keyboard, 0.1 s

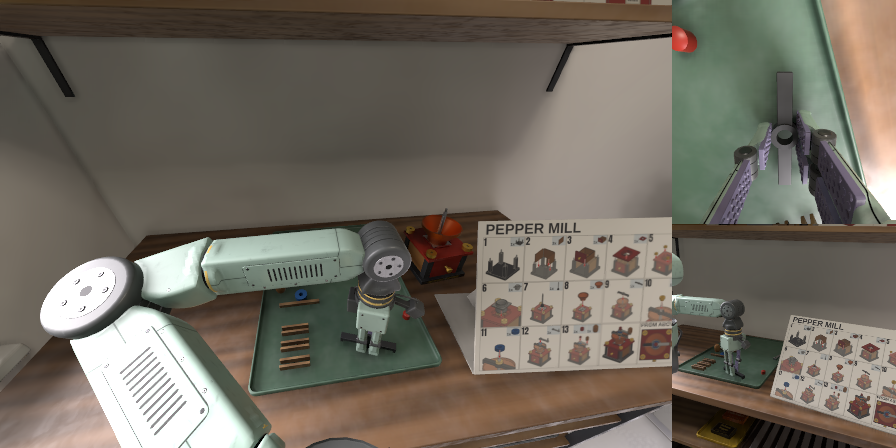R 69 468 255, 0 100 0, -22 0 -98, 24. Base. Camera 496, 0 57 82, 100 0 0

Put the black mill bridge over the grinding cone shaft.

> r3 x6
